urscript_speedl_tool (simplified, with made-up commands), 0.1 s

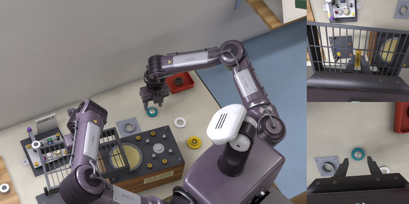R 112 1747 1213, 0 100 0, 94 0 35, 52. L -140 1557 863, 0 100 0, 94 0 34, 14. Base. Camera 1802, 5 82 58, 100 -7 0

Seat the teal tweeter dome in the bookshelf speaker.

right: speedl(in_tool([0.003, 0.002, 0.004, 0.00, 0.00, 0.00]), a=5)
right: rq_move(134)
left: speedl(in_tool([0.000, 0.000, 0.000, 0.00, 0.00, 0.00]), a=5)
left: rq_move(255)
set_base([0.000, 0.000, 0.00])
